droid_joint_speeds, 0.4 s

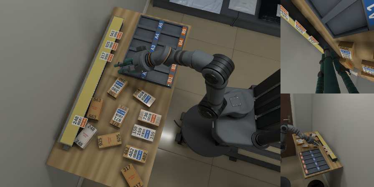R joints -18 50 9 120 72 24 -11, 675 -118 32, 76 -7 -65, -64 6 -76, 26. Torso joints 606. Camera 516 374 1028, 3 -34 -94, -99 -10 0

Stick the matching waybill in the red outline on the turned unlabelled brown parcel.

[0.43, -0.08, 0.22, -0.32, -0.42, 0.19, 0.23, 0.79, 0.000]
